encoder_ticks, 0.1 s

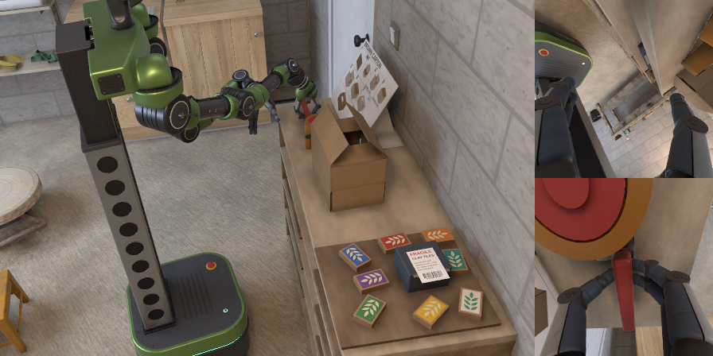R joints -41 59 32 -34 -67 -122, 673 220 30, 2 0 -100, -98 18 -2, 16, tips 0 -17 145, 12 16 146, -12 16 146. L joints 29 9 97 85 -102 132, 489 229 28, -6 -74 -67, 57 -57 59, 126, tips 0 75 146, 12 -74 147, -12 -74 146. Torso joints 541. Base. Camera 25 -1567 1193, 19 77 -61, 95 -30 -8
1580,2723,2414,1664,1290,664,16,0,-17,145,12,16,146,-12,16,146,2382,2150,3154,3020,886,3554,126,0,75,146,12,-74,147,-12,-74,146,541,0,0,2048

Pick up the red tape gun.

1569,2614,2641,1636,1249,650,1,0,3,135,12,1,140,-12,-1,139,2382,2150,3155,3020,886,3554,126,0,74,145,12,-74,147,-12,-74,147,541,0,0,2048
